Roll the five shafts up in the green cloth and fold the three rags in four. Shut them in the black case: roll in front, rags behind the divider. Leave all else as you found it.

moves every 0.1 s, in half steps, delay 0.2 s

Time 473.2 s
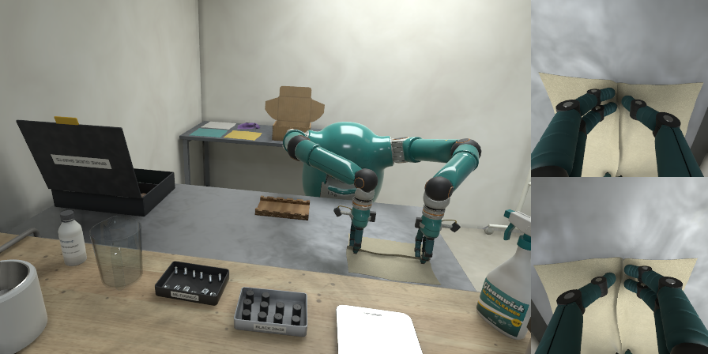C520 R575649492500600500523500597008t500487645i512513646m488512647e531583552 L626649481500600500477500403005t500510645i512487646m488491647e674578536

Rt500505500i500495500m500494500 Lt500495500i500504500m500505500
Rt500505500i500495500m500494500 Lt500495500i500505500m500505500
Rt500505500i500495500m500494500 Lt500495500m500506500
Rt500506499i500495500m500493499 Lt500499499i500505500m500506499
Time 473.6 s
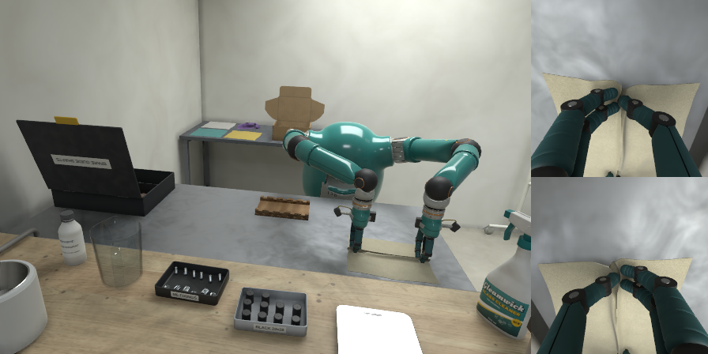C520 R575649492500600500523500597000t500492646i512508647m488507647e531583552 L625649481499600500477500403000t500507646i512490647m488494648e674578536

Rt500501499i500494500 Li500506500m500502499
Ri500493500m500497499 Li500506499
Rt500506497i500496498m500494497 Li500507499
Rt500511496i500495497m500493497 Lt500494498i500503498m500506498
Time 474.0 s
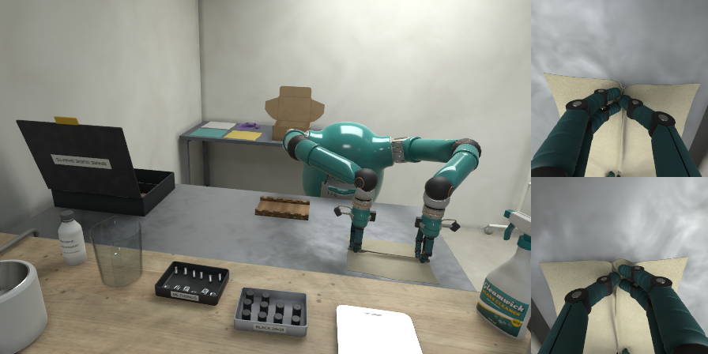C520 R575648492500600500523500597000t500491647i512505648m488505648e531583552 L625649481499600500477500403000t500509646i512495647m488495648e674578536

Rt500512496m500492497 Lt500491496i500505497m500508497
Lt500490496m500508497
Ri500494497 Lt500491496
hold
Rm500492496
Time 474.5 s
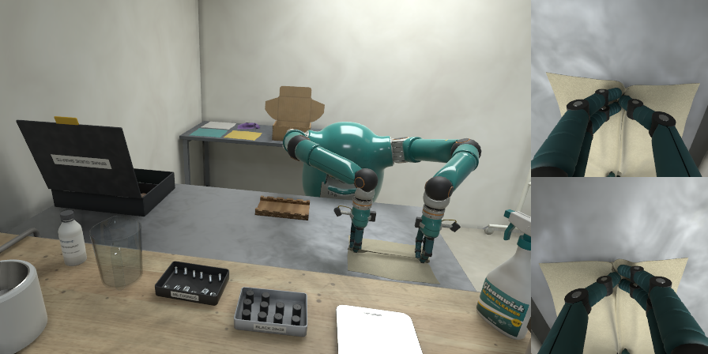C520 R575648492500600500523500597000t500493647i512506647m488505648e531583552 L625649481499600500477500403000t500508646i512495647m488496647e674578536

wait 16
Rt500507496i500496497m500495497 Lt500494497i500503498m500505497
Rt500495498i500507499m500506499 Lt500505499i500492500m500493499
Rt500482499i500518499m500519499 Lt500517499i500481500m500481499
Rt500478500i500522500m500520500 Lt500521500i500478500m500480500
Rt500479500i500521500m500522500 Lt500520500i500479500m500481500
Rt500484499i500515500m500517499 Lt500515500i500484500
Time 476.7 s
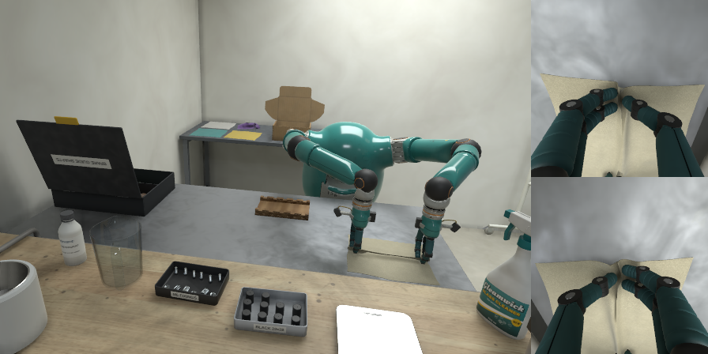C520 R575649492500600500523500597022t500480645i512519646m488518646e531583552 L626649480500600500477500403022t500521645i512481646m488483646e674578536

Rt500489499i500511500m500513499 Lt500510500i500489500m500492500
Lt500501500i500493500m500494500
Rt500502500i500500501m500499500 Lt500497500i500501500m500501500
Rt500509500i500494500m500492500 Lt500492499i500506500m500506499
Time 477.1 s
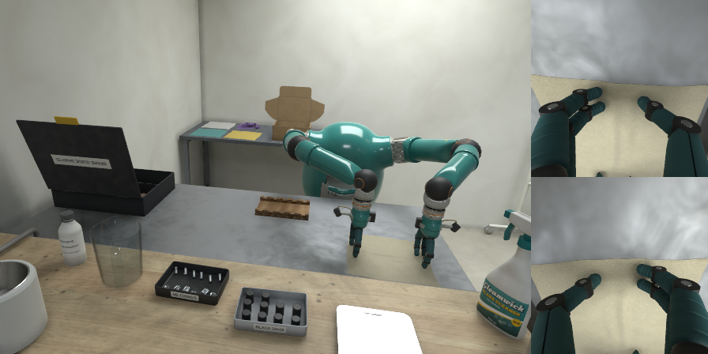C520 R575649492500600500523500597053t500464644i512533646m488535646e531583552 L626650480500600500477500403049t500535645i512467646m488471646e674578536

Rt500510500i500492500m500490500 Lt500492499i500508500m500508499
hold
Rt500505500i500495500m500495500 Lt500496500i500505500m500504500
Rt500504500i500496500m500496500 Lt500503501i500499501m500495501
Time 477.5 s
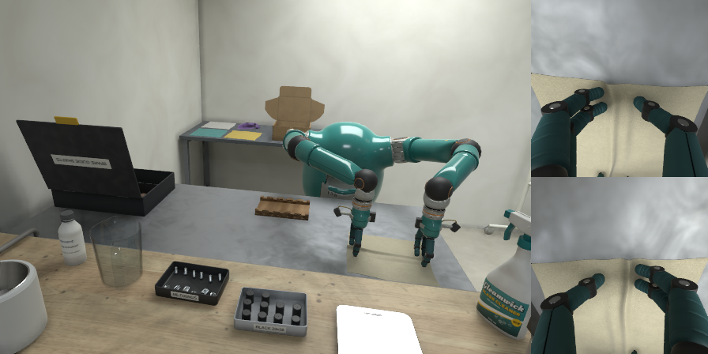C520 R575649492500600500523500597037t500473645i512527646m488526646e532583552 L626650481500600500477500403035t500526644i512473646m488477645e674578536

Rt500502500m500498500 Li500497501
Rm500498500 Lm500494501
Li500496501
Rt500499501m500500501
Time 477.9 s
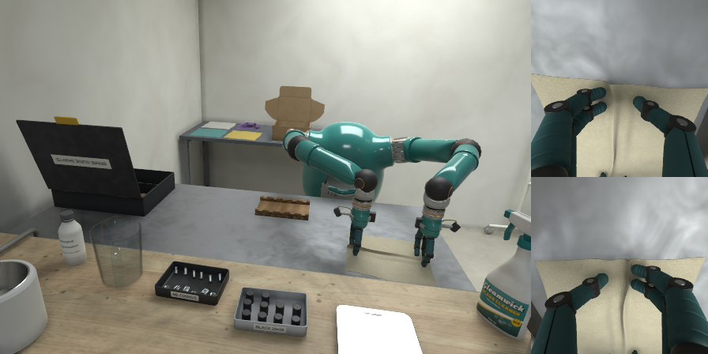C520 R575649492500600500523500597031t500476644i512524646m488523646e531583552 L626649480500600500477500403039t500529645i512473646m488473646e674578536

Ri500500501
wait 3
Rm500499500
hold
hold
Li500497501
hold
hold
Rt500503500i500497500m500498500 Lt500492500i500508500m500508500
Rt500506499i500495499m500496499 L500502500t500499500i500501500m500501500
Rm500495499 Lt500496499i500504499m500504499
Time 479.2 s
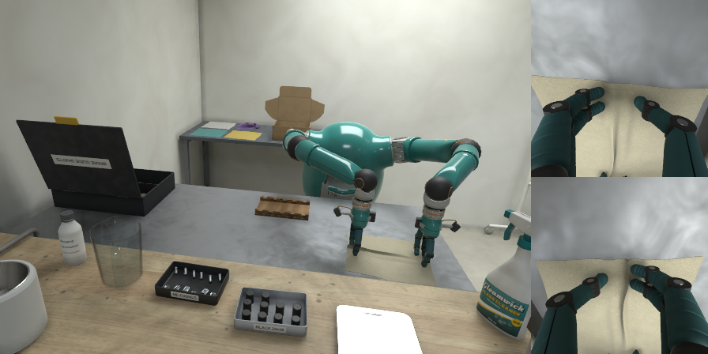C520 R575649492500600500523500597030t500476645i512523646m488522646e531583552 L626649481500600501477500403038t500528645i512472647m488473647e674578536

Rt500505498i500495499m500495499 Lt500495500i500505500m500505500
Rt500504499 Lt500496500m500505500
R500500500i500497500m500497500 Lt500496500m500504500
Rt500502500i500498500 Lt500496500i500504500m500505500
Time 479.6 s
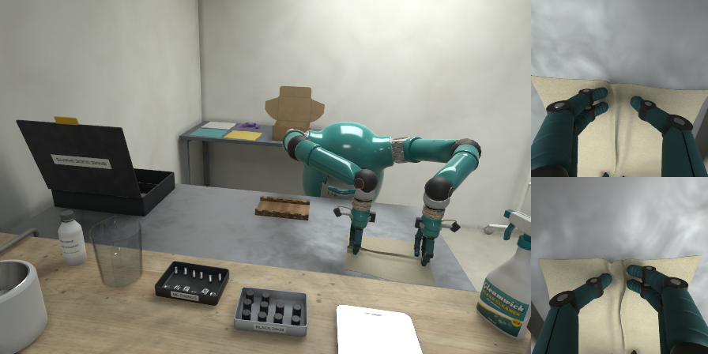C520 R575649492500600500523500597018t500482644i512517645m488517645e531583552 L626649481500600501477500403027t500522645i512478646m488479646e674578536

Rt500502500i500498500m500498500 Lt500499500i500502500m500501500
Rt500502500i500498500m500498500 Lt500497499i500503499m500502499
Rt500502500i500498500m500498500 Lt500494498i500505499m500505499
Rt500502500i500498500m500497500
Rt500502500i500498500
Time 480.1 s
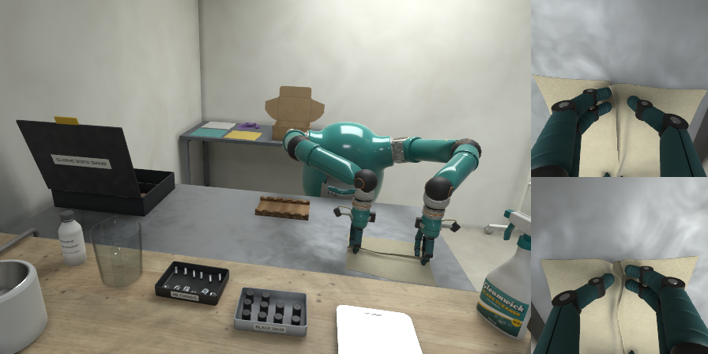C520 R575649492500600500523500597013t500485644i512515645m488514645e531583552 L626649481500600500477500403020t500519645i512482646m488482646e674578536

Rt500502500i500498500 Lt500497500i500503500m500502500
Rt500502500i500498500m500498500 Lt500503502i500499501m500499501
Ri500498500 Lt500504502i500498501m500497501
Ri500499500m500499500
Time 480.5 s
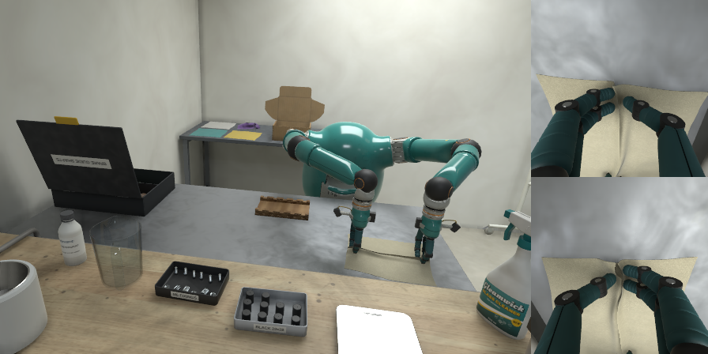C520 R575649492500600500523500597008t500487644i512512645m488512645e531583552 L626650481500600500477500403011t500514644i512486646m488486646e675578536

Rt500499501 Li500498501
Ri500501501m500501501 Li500498501
Rm500500501 Lt500496500i500502501m500503500
Rt500503499i500497499m500497499 Li500504500m500504500
R497502500t500504499 Lt500496500i500504500m500504500
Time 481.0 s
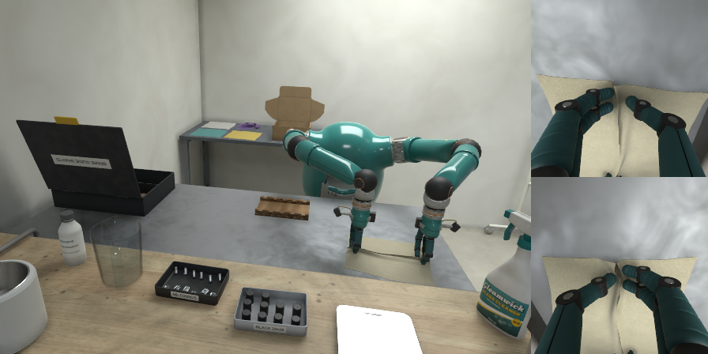C520 R575649492500600500523500597008t500487644i512512646m488511646e531583552 L626649480500600500477500403016t500517645i512484646m488484646e675578536

Rt500504499m500497499 L499504498499500498500t500496500i500505500m500504500
Ri500498500 Lt500496500i500504500m500504500
Ri500498500m500498500 L500502500t500496500i500504500m500504500
Rt500502500 Lt500496500i500504500m500504500
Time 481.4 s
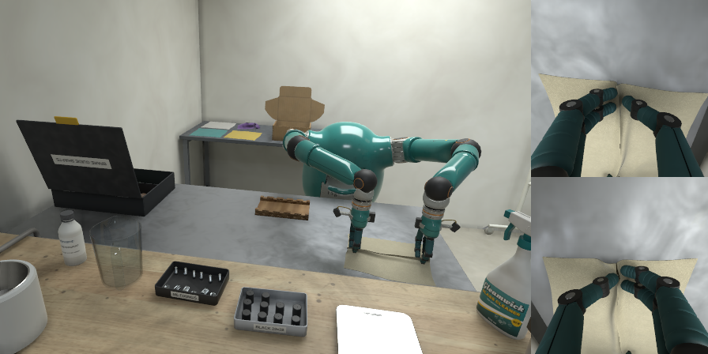C520 R575649492500600500523500597002t500490644i512509645m488508645e531583552 L625650480500600500477500403005t500512645i512490646m488489646e674578536

Ri500498500 Lt500496500i500504500m500504500
Rm500498500 Lt500496500i500504500m500504500
Rt500502499i500498500 Lt500495500i500505500m500505500
Rt500503499m500497499 Lt500494500i500505500m500505500
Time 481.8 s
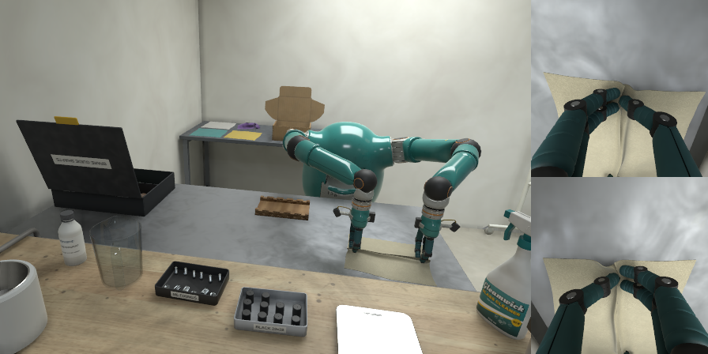C520 R575649492500600500523500597000t500491644i512508645m488508645e531583552 L625649480500600500477500403000t500508646i512493647m488493647e674578536

Ri500497499 Lt500499499i500506499m500506499
Lt500494497i500505498m500504498
Lt500490496i500507497m500507497
Lt500489496i500507497m500507497
hold
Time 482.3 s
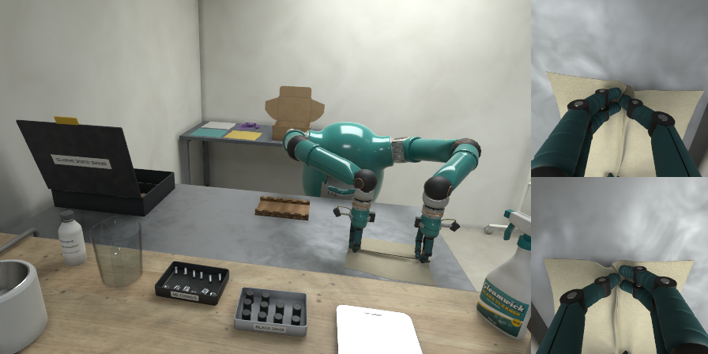C520 R575649492500600500523500597000t500492644i512507645m488507645e531583552 L625649480500600500477500403000t500508647i512495647m488495647e674578536

hold
R500494500 L501500502
R500488500 L501492502
R500484500 L500484500
R500482500 L500480500
R500480500 L498480501
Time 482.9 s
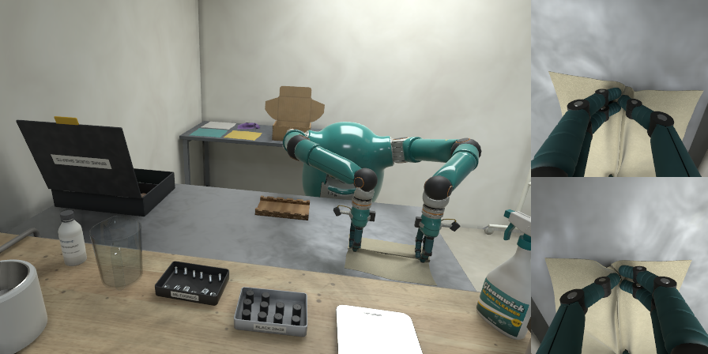C520 R575648492500600500523500597000t500492644i512507645m488507645e531583552 L626649481500600500477500403000t500507647i512494647m488495647e674577536

R500482500 L498482501
R500484500 L500484500
R500486500 L500486500
L500490500
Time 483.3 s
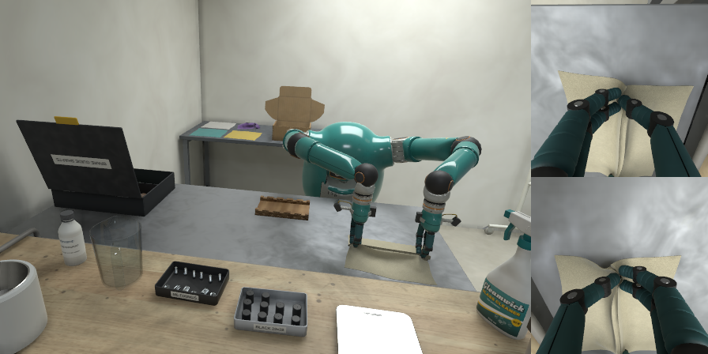C520 R575644492500600500523500597000t500492644i512507645m488507645e531581552 L625644481500600500477500403000t500507647i512494647m488495647e674576537

R500498500
hold
hold
R500508500 L500508500
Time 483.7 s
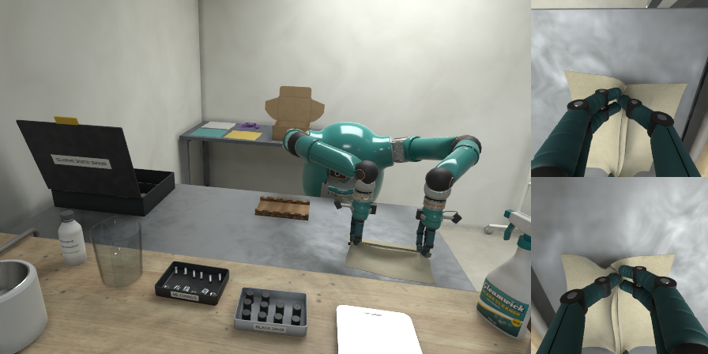C520 R575642492500600500523500597000t500492644i512507645m488507645e531580552 L625642481500600500477500403000t500507647i512494647m488495647e674575537

R500516500 L500516500
R500522500 L500522500
R502522499 L502522499
R500520500 L502522499
R500516500 L502518499
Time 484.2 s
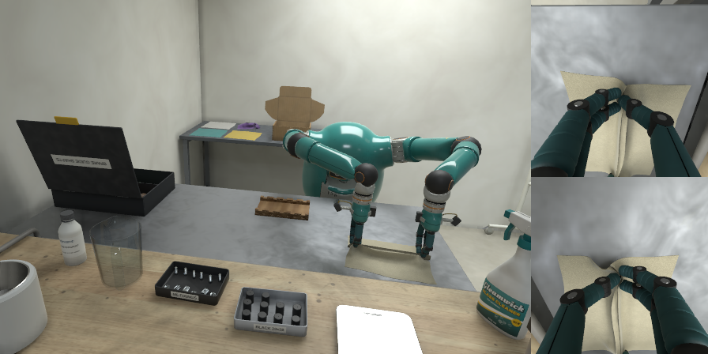C520 R575645492500600500523500597000t500492644i512507645m488506645e531582552 L625646481500600500477500403000t500507647i512494647m488495647e674577536

R500510500 L500510500
hold
hold
hold
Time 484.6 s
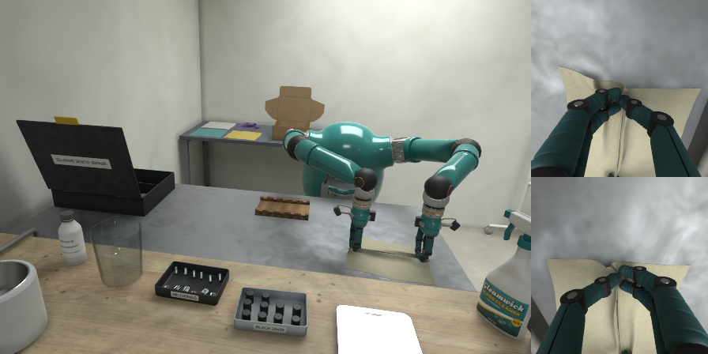C520 R575648492500600500523500597000t500492644i512507645m488507645e531583552 L625649481500600500477500403000t500507647i512494648m488496647e674578536

hold
R499502498t500501500i500499500m500499500 L502502499t500492496i500505497m500505497
Rt500495501i500505501m500505501 L502504499t500502498i500497499m500496499
Rt500488501i500512501m500512501 Lt500512499i500488499m500487499
Rt500487501i500513501m500514501 Lt500515500i500485500m500484500
Lt500513500i500487500
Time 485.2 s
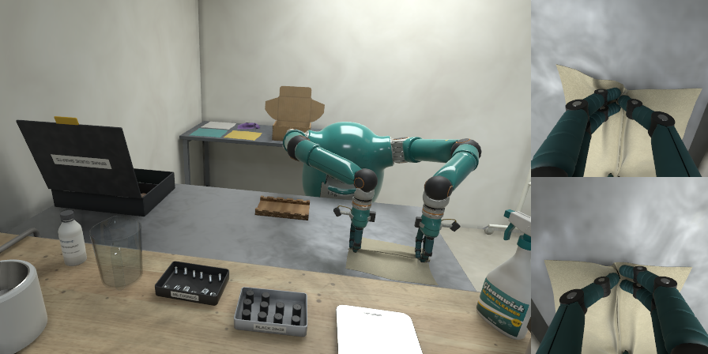C520 R575649492500600500523500597007t500487645i512511646m488511646e531583552 L626649480500600500477500403001t500510645i512491646m488492646e674578536

Li500493500
Rm500502500
hold
hold
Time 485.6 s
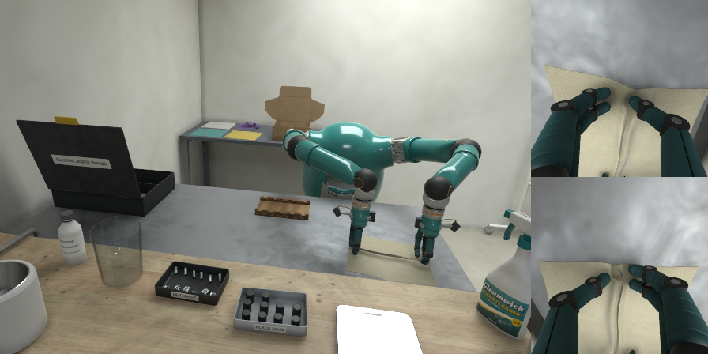C520 R575649492500600500523500597026t500478645i512521646m488521646e531583552 L626649480500600500477500403026t500522645i512479647m488479647e674578536

R501498502 L498496501
R501484504 L501484504
R501470507 L502468509
R503462513 L503458513
R505462519 L504458518
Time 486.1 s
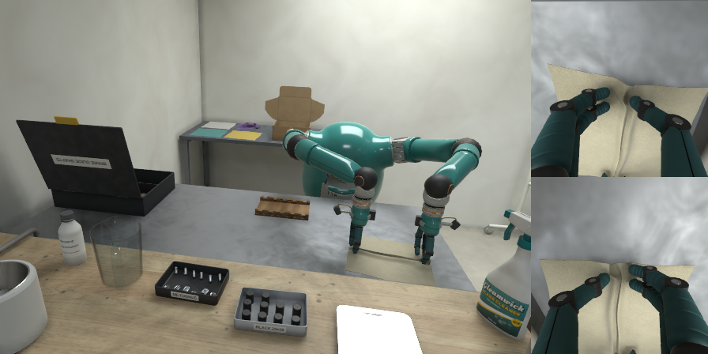C520 R575645492500600500523500597026t500478645i512521646m488521646e531581552 L626646481500600500477500403027t500523645i512479647m488479647e675576537

R507468525 L507468525
R509482534 L510482533
R513488543 L512490541
R515490552 L514490547e537482524
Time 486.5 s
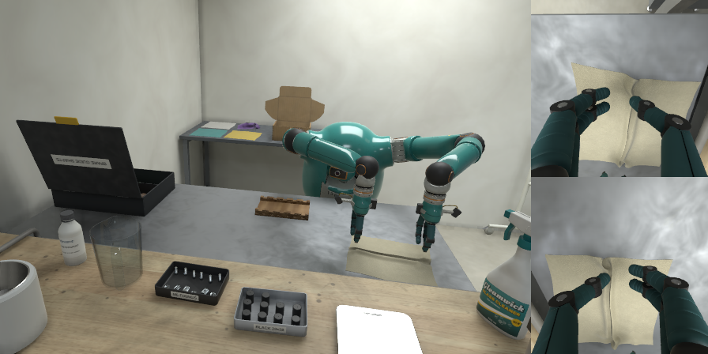C520 R576639497500600500523500597026t500478645i512521646m488521646e529577553 L627639486500600500477500403027t500523645i512479647m488479647e678573539

R514490557 L515490552e537484524
R516492556 L514492550e538488526
R514494547 L513496543e533492523
R511496540 L511498537e524494517
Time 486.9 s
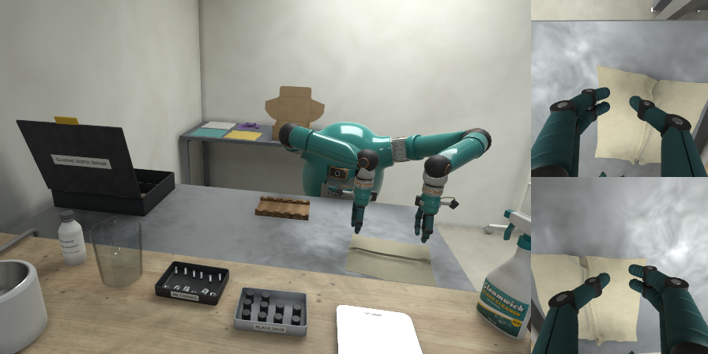C520 R580637510500600499523501597026t500478645i512521646m488521646e522571556 L630637497500600499477499403027t500523645i512479647m488479647e688569545

R506496523 L506496521
hold
L500500500
hold
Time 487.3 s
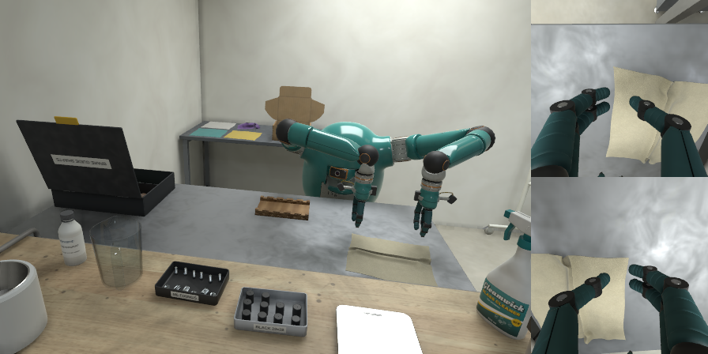C520 R581636515500600500523500597026t500478645i512521646m488521646e521570557 L632636502500600499477500403027t500523645i512479647m488479647e691568547

R502502499 L502502499
R503510498500502500500 L503512495500502500500
R506522495 L505524491500504500500
R508532494500504500500 L506534488500504500500
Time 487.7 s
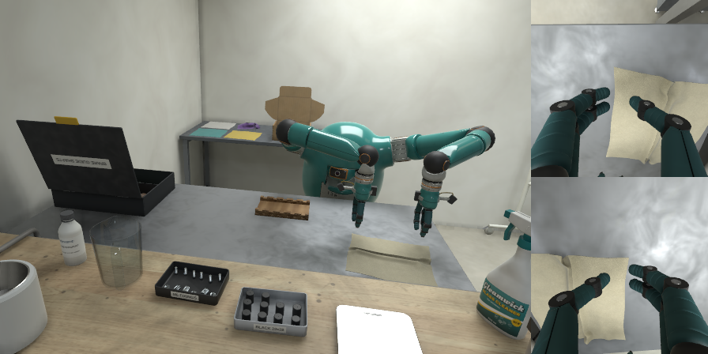C520 R582637515500600500523500597026t500478645i512521646m488521646e521570557 L632637502500600500477500403027t500523645i512479647m488479647e691569547

R509534493500506500500 L507536487500506500500
R507532492 L507534489
R503528495500504500500 L505528493500504500500
R502524499 L502524496
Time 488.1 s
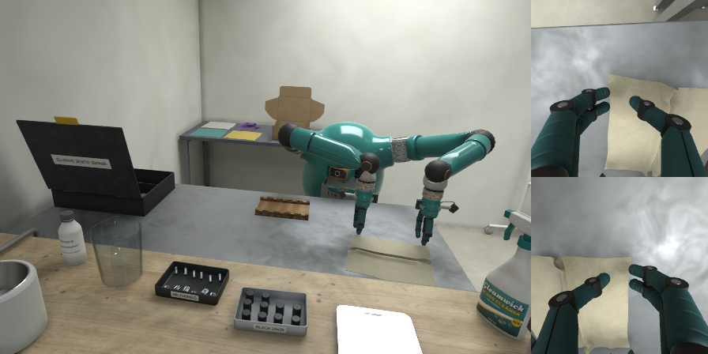C520 R583643513500600500526500596026t500478645i512521646m488521646e522573555 L633644499500600500474500404027t500523645i512479647m488479647e691571546

R500520500 L500520500
R500516500 L500516500
R500512500 L500512500
R500506500 L500508500
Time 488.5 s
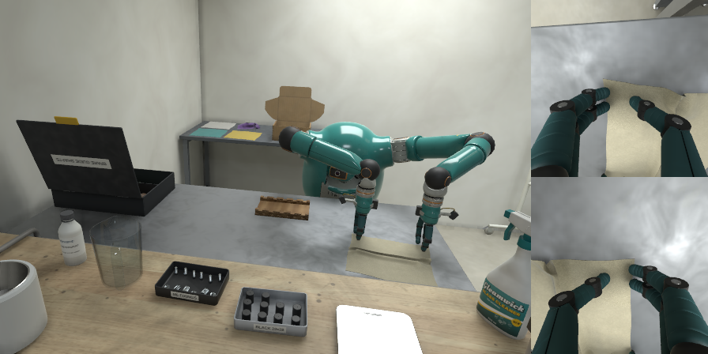C520 R584648513500600500528500596026t500478645i512521646m488521646e523576554 L634649499500600500472500404027t500523645i512479647m488479647e691574545

L500504500
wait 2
Rt500504500i500496500m500496500 Lt500496500i500504500m500504500
hold
Rt500504500i500496500m500496500 Lt500496500i500504500m500504500
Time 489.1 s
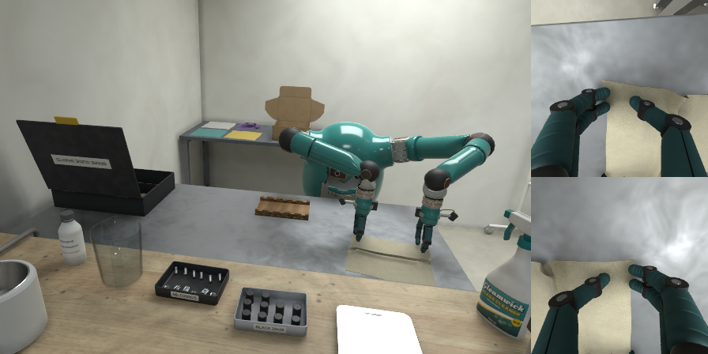C520 R584649513500600500528500596025t500478645i512520646m488521646e523576554 L634649499500600500472500404026t500522645i512479646m488479646e691574545

Rt500504500i500496500m500496500 Lt500496500i500504500m500504500
Rt500504500i500496500m500496500 Lt500496500i500504500m500504500
Rt500504500m500496500 Lt500496500i500504500
Rt500504500i500496500m500496500 Lt500496501i500504501m500504501
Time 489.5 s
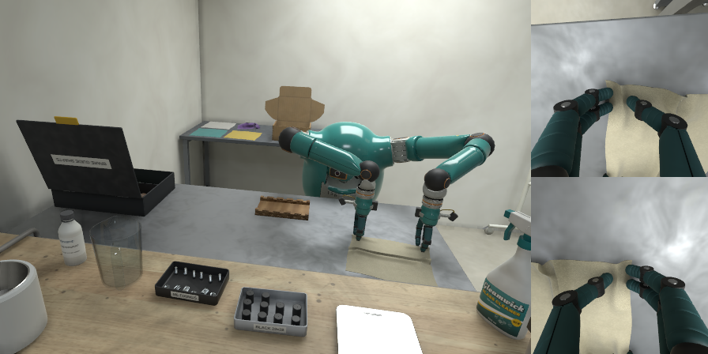C520 R584649513500600500528500596015t500483645i512515646m488516646e523576554 L634649499500600500472500404016t500517645i512484646m488485646e691574545

Rt500504501m500496501 Lt500496501i500504501
Rt500504501i500497501m500496501 Lt500496500i500504500m500504500
Rt500505500i500497500m500496500 Lt500495500i500505500m500505500
Rt500506500i500496501m500495500 Lt500495500i500505500m500505500
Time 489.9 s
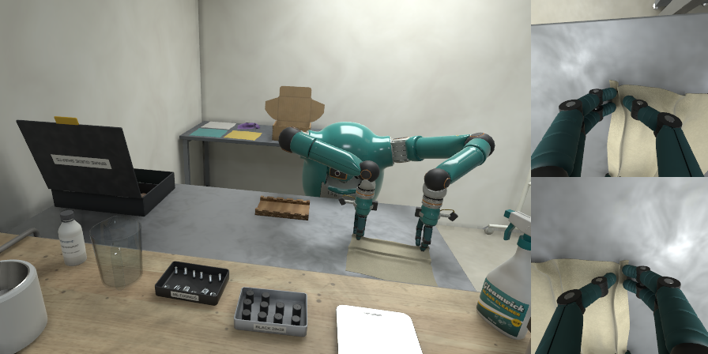C520 R584649513500600500528500596006t500488646i512511646m488511646e523576554 L634649499500600500472500404006t500512646i512489647m488489647e691574545

R500504500t500506500i500495500m500495500 Lt500495500i500505500m500504500
Rt500506500i500495500m500495500 Lt500495500i500505500m500505500
Rt500502499i500494499m500494499 Lt500499500i500506500m500505500
Ri500493499m500493499 Lt500499499i500502499m500506500
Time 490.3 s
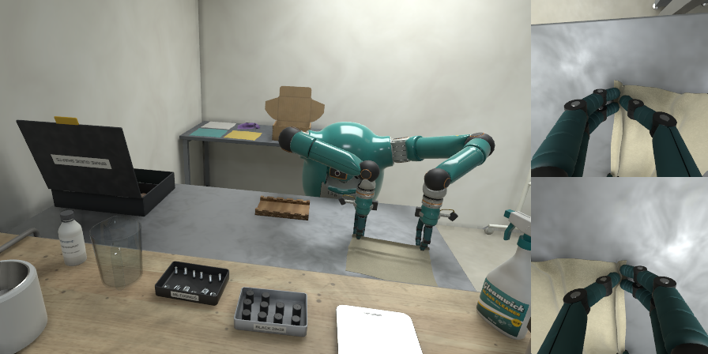C520 R584649513500600500528500596000t500492647i512508647m488507647e523576554 L634649499500600500472500404000t500508646i512493647m488493647e691574545

Ri500493499m500497499 Lt500495498i500504498m500503499
Rt500506498i500497499m500497499 Lt500490496i500506497m500505497
Rt500510496i500496497m500495497 Lt500489496i500507497m500505497
Rt500512496i500494497m500493497
hold
Rt500510496
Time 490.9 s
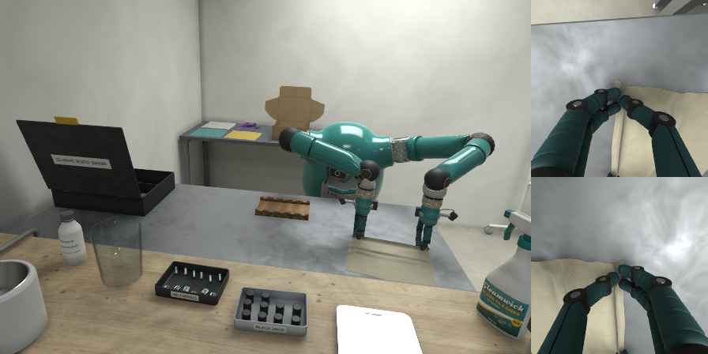C520 R584649513500600500528500596000t500492647i512507647m488506648e523576554 L633649499500600500472500404000t500508646i512493647m488495647e691574545

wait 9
R500506500
hold
hold
hold
hold
hold
R500500503500500500500 L502500503500500500500
R501496507498500501500 L503496508498500501500
R501490512496500501500 L504490512
R501486514496500501500 L503486513496500501500
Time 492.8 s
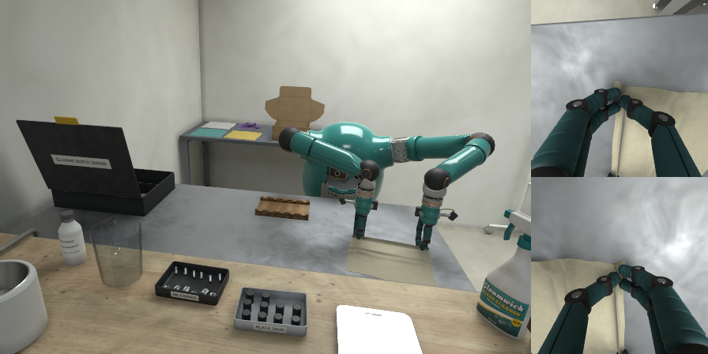C520 R584648514500600499528501596000t500492647i512506647m488506648e523576554 L634649499500600499472499404000t500508646i512493647m488495647e692574545

R501484514496500501500 L502484516496500501500
R501486514496500501500e496478508 L501486517494498502500
R500488520494498502500 L502488522494498502500
R498488524492498503500 L503488526491498502500
